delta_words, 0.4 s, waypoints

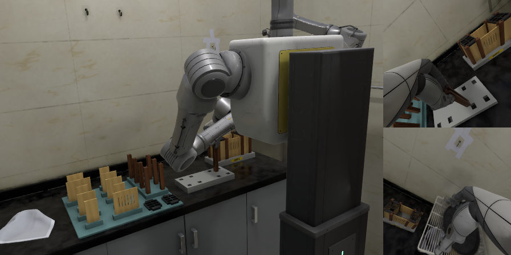R 371 114 1667, 0 100 0, -39 0 92, 104, tips 9 -10 133, 25 112 135, 7 113 135, -11 113 131. L 85 458 1414, -1 100 2, 51 2 -86, 4, tips 16 -36 134, 17 -64 136, 7 -48 68, -11 -47 60. Base. Camera 647, -1 25 97, 100 5 0

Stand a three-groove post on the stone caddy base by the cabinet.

R left 1 L right 14 down 15 near 4 tipaway 0 close 4t501486496i502513496m500500500r500500500 B500500500
